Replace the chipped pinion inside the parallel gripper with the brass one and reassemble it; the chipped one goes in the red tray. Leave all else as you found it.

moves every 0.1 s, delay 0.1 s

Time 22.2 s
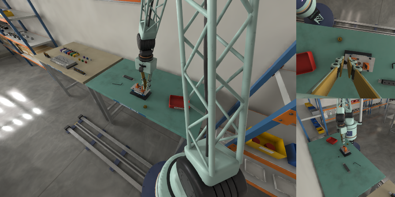C549 R499645403499600499414499551014e521463341 E479548

R529537489
R520540492
R511536496
R503526499
R500513500
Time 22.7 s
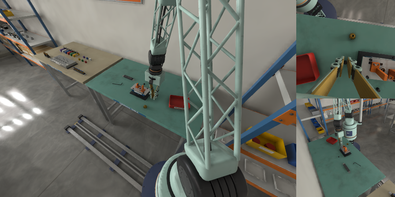C548 R511663399499600500414500551014e523471353 E479548

R500504500500500499512
hold
hold
hold
hold
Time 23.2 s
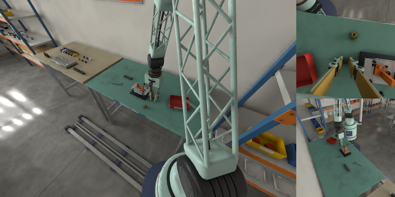C548 R511667400501600500414501551026e522473356 E479548

hold
R500484500
R499468500
R496455501
R491454506
R480459513
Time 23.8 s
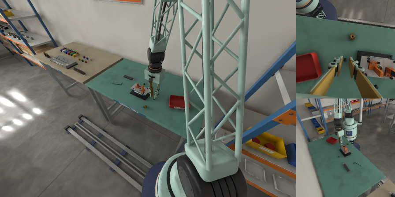C548 R510655400500600500414500551026e523466346 E479548

R469467521
R462475526
R461475527
R461476527
R460477527
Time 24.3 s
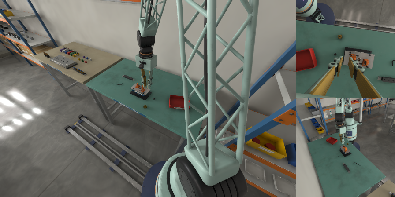C548 R494637410501600500414501551026e518462339 E479548

R461484526
R464496524
R477520516501500502500
R491539507
R499543501
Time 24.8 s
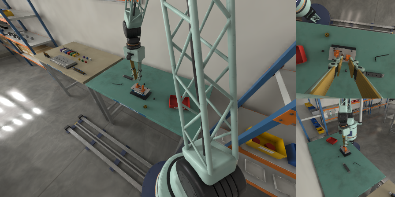C548 R476635422501600499414502551026e508470347 E479548

R500533499
R500517499
R500506500
hold
hold
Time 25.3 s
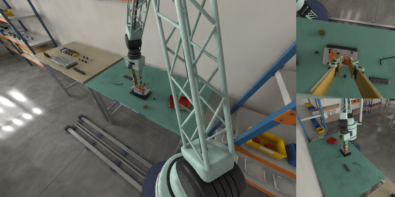C548 R476647422500600500414500551026e506473351 E479548

hold
R500500500500500500481
hold
hold
hold
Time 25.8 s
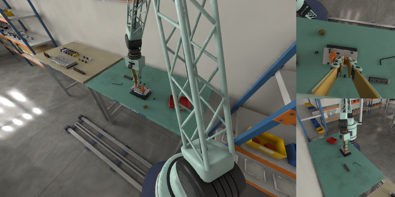C548 R476647422500600500414500551010e506473351 E479548

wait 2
R500500500500500500497
R500500500500500500497
R500500500500500500497
R500500500500500500497
R500500500500500500497
R500500500500500500497
R500500500500500500497
R500500500500500500497
R500500500500500500497
R500500500500500500497
R500497500500500500497
R500483500500500500497
R499468500
R490463504
R480472511
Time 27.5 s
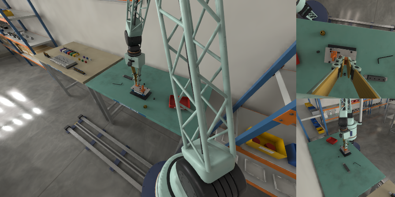C548 R475638423500600501414499551010e508469345 E479548

R468495518
R459516522
R455530524500500500497
R459532521501500501497
R470541515
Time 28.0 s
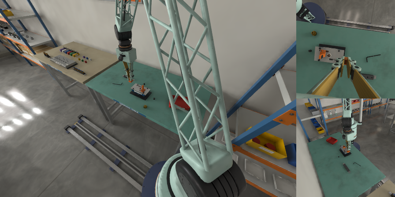C548 R459639431501600499414502551010e498477352 E479548

R483548509502500502497
R494544503
R499532500501500501497
R501517499501500501497
R500507500501500501517
